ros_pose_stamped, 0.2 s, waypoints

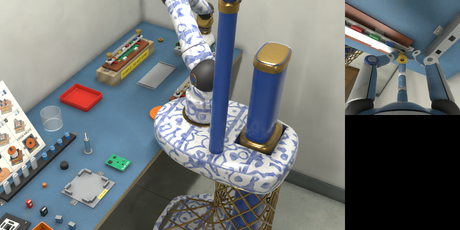R 276 -448 79, -1 0 -100, -4 -100 0, 20, tips 0 -19 146, 16 8 147, -15 8 147. Base. Camera -479 1220 1275, 37 -67 -64, -87 -48 0
pose: {position: {x: 0.2764, y: -0.4483, z: 0.0791}, orientation: {x: 1.000, y: -0.022, z: -0.005, w: 0.002}}
gripper: {position: 0.0198}
thumb: {thumb_x: 0.0000, thumb_y: -0.0188, thumb_z: 0.1459}
index: {index_x: 0.0161, index_y: 0.0081, index_z: 0.1466}
middle: {middle_x: -0.0149, middle_y: 0.0078, middle_z: 0.1465}
base: {forward: 0.0000, left: 0.0000, turn_left: 0.000}

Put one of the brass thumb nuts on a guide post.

pose: {position: {x: 0.2756, y: -0.4489, z: 0.0780}, orientation: {x: 0.964, y: -0.267, z: -0.005, w: 0.000}}
gripper: {position: 0.0050}
thumb: {thumb_x: 0.0000, thumb_y: -0.0083, thumb_z: 0.1420}
index: {index_x: 0.0019, index_y: 0.0022, index_z: 0.1403}
middle: {middle_x: -0.0022, middle_y: -0.0001, middle_z: 0.1395}
base: {forward: -0.0002, left: 0.0001, turn_left: 0.000}
